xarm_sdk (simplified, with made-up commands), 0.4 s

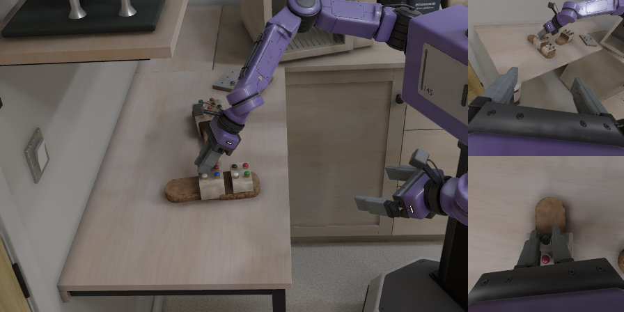R 709 -205 85, 58 -10 -80, -18 -98 0, 23. L 515 249 255, 29 -88 -38, -93 -35 9, 94. Camera 1109 972 1024, -31 -74 -59, -90 43 -7
right.set_servo_cartesian([708.5, -205.1, 85.1, -179.9, -36.4, -10.3])
right.set_gripper_position(210)
left.set_servo_cartesian([515.2, 249.3, 255.1, 167.4, -66.9, -57.9])
left.set_gripper_position(850)

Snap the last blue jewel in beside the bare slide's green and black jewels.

right.set_servo_cartesian([709.3, -204.5, 89.0, -180.2, -36.1, -10.0])
right.set_gripper_position(258)
left.set_servo_cartesian([517.4, 248.3, 254.9, 167.2, -66.8, -57.7])
